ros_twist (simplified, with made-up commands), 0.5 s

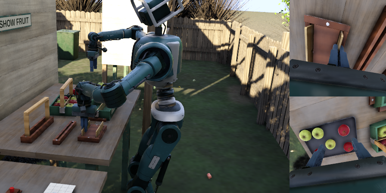R 433 -405 197, -1 0 -100, 12 99 0, 72. L 371 236 41, 0 0 -100, 99 -10 0, 3. Base. Camera 90 1670 685, 0 -95 -31, -100 -1 5

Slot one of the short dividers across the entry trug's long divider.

right_twist: {linear: {x: 0.000, y: 0.000, z: 0.000}, angular: {x: 0.00, y: 0.00, z: 0.00}}
right_gripper: {position: 0.072}
left_twist: {linear: {x: -0.008, y: -0.046, z: 0.098}, angular: {x: 0.00, y: 0.00, z: 0.20}}
left_gripper: {position: 0.000}
cmd_vel: {linear: {x: 0.000, y: 0.000}, angular: {z: 0.000}}
